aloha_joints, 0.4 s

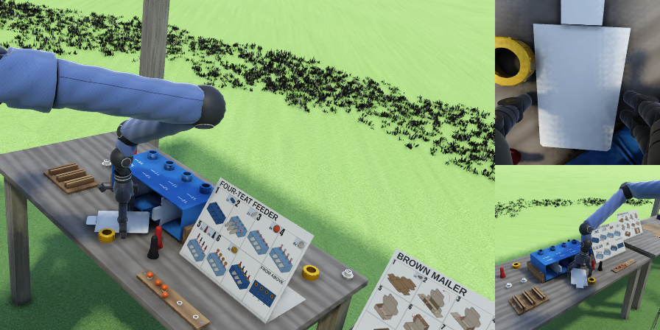R joints 78 45 -116 104 -55 -23 121, 685 -288 30, 14 -3 -99, 91 41 11, 131, tips 0 -78 177, 15 76 178, -15 76 178. Torso joints 884. Base. Camera -798 -1081 1093, 88 22 -43, 31 -94 14
[1.368, 0.790, -2.016, 1.808, -0.964, -0.403, 2.108, 0.86, 0.000, -0.078, 0.177, 0.015, 0.076, 0.178, -0.015, 0.076, 0.178, 0.884, 0.000, 0.000, 0.000]

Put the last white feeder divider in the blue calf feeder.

[1.366, 0.791, -2.015, 1.805, -0.959, -0.398, 2.099, 0.81, 0.000, -0.073, 0.177, 0.015, 0.072, 0.178, -0.015, 0.072, 0.178, 0.884, 0.000, 0.000, 0.000]
